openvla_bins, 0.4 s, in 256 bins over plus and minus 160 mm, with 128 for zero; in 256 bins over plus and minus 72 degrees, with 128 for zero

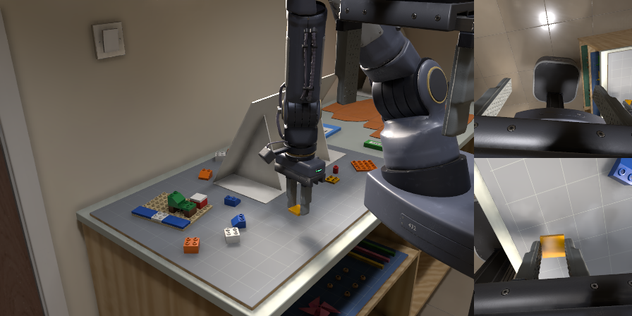R 137 107 1006, 2 92 39, -60 -30 74, 31. L 148 -50 418, 3 92 39, -56 -31 77, 110. Base. Camera 577, -3 -92 -39

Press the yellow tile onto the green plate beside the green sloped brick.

53 118 149 130 167 145 0 128 129 127 128 128 128 255 128 128 128
